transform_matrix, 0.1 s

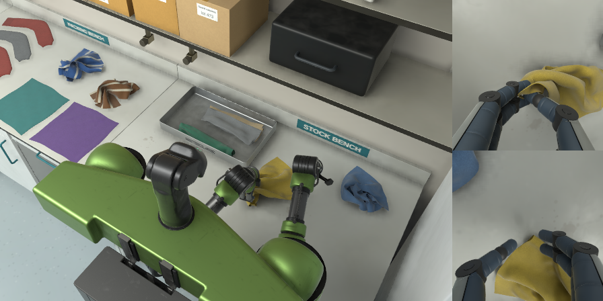R 669 -52 66, 3 0 -100, -100 2 -3, 32, tips 0 -24 145, 12 24 146, -12 25 146. L 517 109 82, 10 0 -99, 98 15 10, 0, tips 0 2 145, 12 -4 147, -12 -1 146. Base. Camera -278 -325 1437, 53 36 -77, 55 -84 -1
right matrix: -0.022 -0.999 0.028 0.669 -1.000 0.022 0.004 -0.052 -0.005 -0.028 -1.000 0.066; gripper: 0.032; thumb: 0.000 -0.024 0.145; index: 0.012 0.024 0.146; middle: -0.012 0.025 0.146
left matrix: -0.151 0.983 0.102 0.517 0.988 0.152 -0.001 0.109 -0.017 0.101 -0.995 0.082; gripper: 0.000; thumb: 0.000 0.002 0.145; index: 0.012 -0.004 0.147; middle: -0.012 -0.001 0.146
base: 0.000 0.000 0.000

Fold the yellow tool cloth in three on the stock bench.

right matrix: -0.022 -1.000 0.013 0.664 -1.000 0.022 0.001 -0.029 -0.001 -0.013 -1.000 0.049; gripper: 0.033; thumb: 0.000 -0.026 0.146; index: 0.012 0.025 0.147; middle: -0.012 0.025 0.147
left matrix: -0.151 0.983 0.102 0.517 0.988 0.152 -0.002 0.109 -0.017 0.101 -0.995 0.082; thumb: 0.000 -0.019 0.133; index: 0.012 0.016 0.137; middle: -0.012 0.015 0.138
